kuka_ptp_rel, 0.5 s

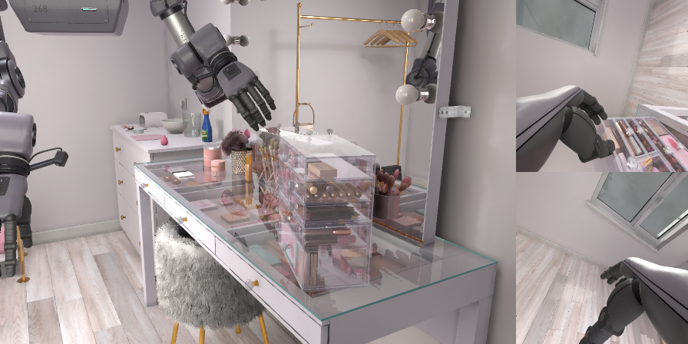R joints 30 -15 50 159 46 -166, 623 0 984, 0 0 -100, 100 0 0, 96, tips 15 -12 123, 26 105 124, 5 106 125, -16 106 122, -40 102 103. L joints -11 28 127 -8 -81 -1, 400 453 1175, -1 56 -83, -100 3 3, 36, tips 15 -21 124, 23 -72 125, 5 -73 126, -13 -73 122, -34 -73 109. Torso joints 789. Base. Camera 1384 295 1303, -96 16 -24, 16 99 0

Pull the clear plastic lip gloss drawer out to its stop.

R: PTP_REL {A1 -0.13, A2 0.12, A3 0.26, A4 0.13, A5 0.11, A6 -0.19}
L: PTP_REL {A1 0.08, A2 -0.47, A3 0.00, A4 -0.23, A5 -0.03, A6 -0.28}
L: GRIP(36.4)
SET_base({forward 0.3, left 1.5, turn_left 0.21})
